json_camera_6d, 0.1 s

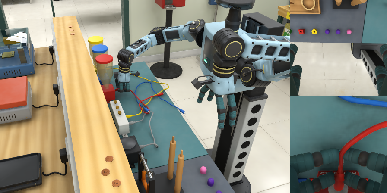R -133 -25 1559, -15 84 53, 31 55 -78, 0, tips 19 -5 108, 19 10 109, -19 13 107, -19 -11 108. L 215 43 855, -1 82 57, -32 -55 78, 112, tips 19 66 131, 19 -66 131, -19 -66 131, -19 66 131. Base. Camera 1690, 1 -82 -57
{"right": {"position": [-0.133, -0.025, 1.559], "rotation": [0.939, -0.044, 0.342, 0.309, 0.548, -0.777], "gripper": 0.000, "thumb": [0.019, -0.005, 0.108], "index": [0.019, 0.010, 0.109], "middle": [-0.019, 0.013, 0.107], "ring": [-0.019, -0.011, 0.108]}, "left": {"position": [0.215, 0.043, 0.855], "rotation": [-0.949, 0.175, -0.262, -0.315, -0.546, 0.776], "gripper": 0.112, "thumb": [0.019, 0.066, 0.131], "index": [0.019, -0.066, 0.131], "middle": [-0.019, -0.066, 0.131], "ring": [-0.019, 0.066, 0.131]}, "base": [0.000, 0.000, 0.000]}

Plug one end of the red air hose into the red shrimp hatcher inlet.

{"right": {"position": [-0.145, -0.023, 1.555], "rotation": [0.938, -0.043, 0.345, 0.311, 0.548, -0.777], "gripper": 0.000, "thumb": [0.019, 0.013, 0.088], "index": [0.019, -0.017, 0.074], "middle": [-0.019, -0.012, 0.078], "ring": [-0.019, 0.014, 0.078]}, "left": {"position": [0.215, 0.043, 0.855], "rotation": [-0.949, 0.177, -0.261, -0.315, -0.546, 0.776], "gripper": 0.112, "thumb": [0.019, 0.066, 0.131], "index": [0.019, -0.066, 0.131], "middle": [-0.019, -0.066, 0.131], "ring": [-0.019, 0.066, 0.131]}, "base": [0.000, 0.000, -0.001]}
